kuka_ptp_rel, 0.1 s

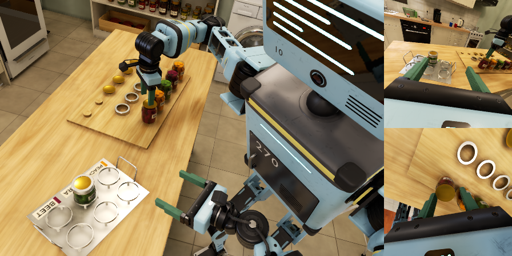R joints 117 111 -90 129 92 -94 -158, 263 -502 127, -1 1 -100, -6 -100 -1, 56. L joints 96 34 -90 132 3 -35 72, 406 -82 200, 42 -89 -17, -91 -42 0, 92. Torso joints 436. Base. Camera 648 208 786, -48 -53 -70, -83 54 16

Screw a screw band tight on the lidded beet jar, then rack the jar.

R: PTP_REL {A1 -0.89, A2 -2.03, A3 -0.38, A4 -4.49, A5 -0.71, A6 1.15, A7 -0.83}
R: GRIP(73.2)
L: PTP_REL {A1 -0.01, A2 0.04, A3 0.01, A4 0.06, A5 -0.02, A6 -0.02, A7 0.00}
